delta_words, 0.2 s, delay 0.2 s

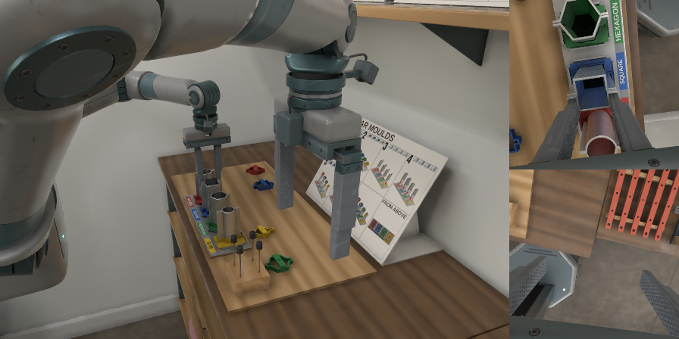R 69 296 489, 0 100 0, 42 0 -91, 128. L -144 525 1110, 0 100 0, -94 0 -34, 40. Base. Camera 638, -1 41 91, 100 2 0

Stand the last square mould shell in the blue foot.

R right 0 tipaway 0 L down 8 close 9 B500500500
